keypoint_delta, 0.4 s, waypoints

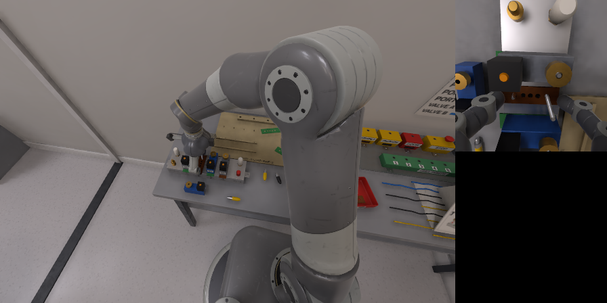R -110 665 411, 0 100 0, 18 0 98, 73, tips 0 -49 176, 30 121 160, 0 47 178, -30 124 157. Camera 731, 0 83 56, 100 0 0

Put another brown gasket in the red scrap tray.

R500502500499499495499501504t500499500i500505496m500500500r500500500
